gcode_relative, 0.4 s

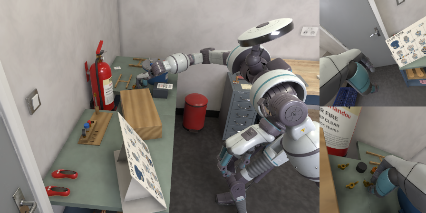R 713 -539 25, 9 -6 -99, 74 -66 11, 3, tips 21 41 153, 24 75 155, 9 54 93. L 417 593 383, 0 0 -100, -97 -26 0, 40, tips 21 -27 153, 30 -88 155, 6 -88 154. Base. Camera 721 1152 1006, -8 -83 -56, -100 7 3

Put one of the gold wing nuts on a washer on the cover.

T1 G91 G1 X0.3 Y0.1 Z-0.7 A0.0 B0.0 C0.0 S0.6
T1 M100 (thumb) -0.3 5.7 -0.2
T1 M100 (index) -0.2 -3.7 0.1
T2 G91 G1 X0.0 Y0.0 Z0.0 A0.0 B0.0 C0.0 S40.6
